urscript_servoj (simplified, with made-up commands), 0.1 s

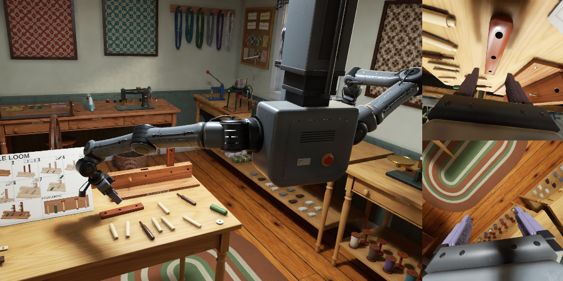R joints 7 123 -5 111 -70 31 -131, 383 -508 382, 14 6 -99, 91 -41 10, 94. L joints 76 56 -126 27 -62 71 -8, 440 617 84, 12 -56 -82, 98 21 0, 58. Torso joints 692. Base. Camera -930 682 836, 89 -33 -33, -33 -94 6
right: servoj([0.1269, 2.1454, -0.0927, 1.9333, -1.2237, 0.5463, -2.2830])
right: rq_move(0)
left: servoj([1.3263, 0.9822, -2.1951, 0.4663, -1.0752, 1.2441, -0.1359])
left: rq_move(97)
set_torso([0.692])
set_base([0.000, 0.000, 0.0000])

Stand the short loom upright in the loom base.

right: servoj([0.1272, 2.1460, -0.0930, 1.9326, -1.2241, 0.5467, -2.2840])
left: servoj([1.2844, 0.9742, -2.1553, 0.4578, -1.0526, 1.2289, -0.1235])
set_base([0.000, 0.000, 0.0001])
